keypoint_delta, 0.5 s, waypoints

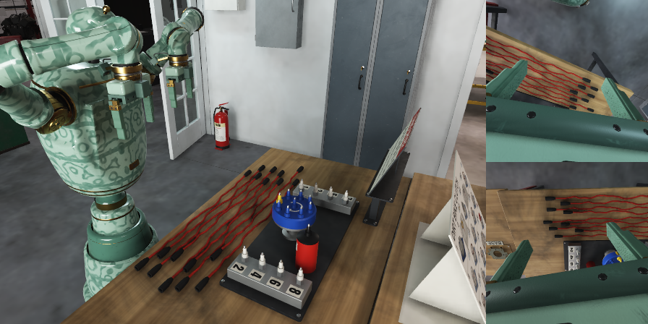R -275 303 805, 0 100 0, 32 0 95, 110. L -223 347 1176, 0 100 0, 32 0 95, 110. Base. Camera 709, -1 46 89, 100 2 0

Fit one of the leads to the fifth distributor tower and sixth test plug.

R500500500 L500500500 B565517465
